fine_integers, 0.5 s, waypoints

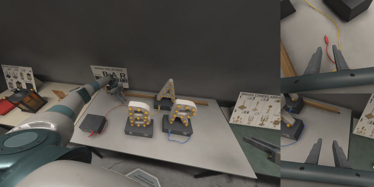R 510 -445 260, 67 22 -71, 33 -95 2, 33. L 629 400 75, -16 -59 -79, -97 25 1, 33. Base. Camera 130 30 781, 66 26 -71, 37 -93 0
51016,-44499,25959,-27622,-4738,-11527,3332,62930,39975,7547,15752,-20226,5279,3277,0,0,0

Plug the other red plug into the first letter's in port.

51006,-44517,25952,-27619,-4740,-11526,3332,61559,34252,1713,17202,-19491,5827,3277,5,-5,-1
